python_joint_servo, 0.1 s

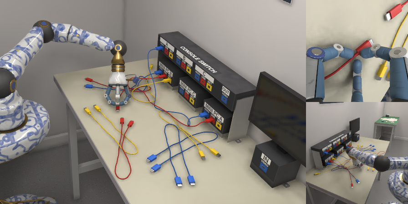R joints -52 75 -78 90 44 75 148, 520 -26 5, -20 -45 -87, -97 -4 24, 16, tips 0 -16 132, 14 8 132, -14 9 132. Torso joints 499. Base. Camera -52 -1284 909, 43 73 -53, 88 -47 7
arm.servo_j([-0.916, 1.306, -1.358, 1.571, 0.773, 1.302, 2.575])
arm.gripper.move(0.016)
arm.move_thumb(0.000, -0.016, 0.132)
arm.move_index(0.014, 0.008, 0.132)
arm.move_middle(-0.014, 0.009, 0.132)
torso.move(0.499)
base.move(0.000, 0.000, 0.000)

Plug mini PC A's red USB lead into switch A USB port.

arm.servo_j([-0.914, 1.313, -1.354, 1.574, 0.773, 1.297, 2.574])
arm.gripper.move(0.009)
arm.move_thumb(0.000, -0.013, 0.133)
arm.move_index(0.011, 0.007, 0.132)
arm.move_middle(-0.011, 0.007, 0.133)
